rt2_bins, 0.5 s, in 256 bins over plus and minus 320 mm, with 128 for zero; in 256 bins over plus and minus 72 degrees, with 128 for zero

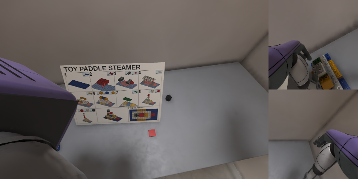R 493 -190 600, 0 0 -100, 100 0 0, 96, tips 15 -12 123, 21 106 124, 4 106 125, -13 107 122. L -8 483 93, 2 -1 -100, 73 -68 2, 27, tips 16 -17 107, 16 -77 108, 7 -43 74, -10 -41 66. Base. Head 30 55. Camera 126 38 614, 50 29 -82, 50 -87 0

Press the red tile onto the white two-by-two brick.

0 128 128 128 128 128 128 0 128 128 128 128 128 128 128 128 128 128 128 128 128 128 128 128 128 128 182 128 128 128 128 128 128 128 128 128 128 128 128 134 113 132 128 128
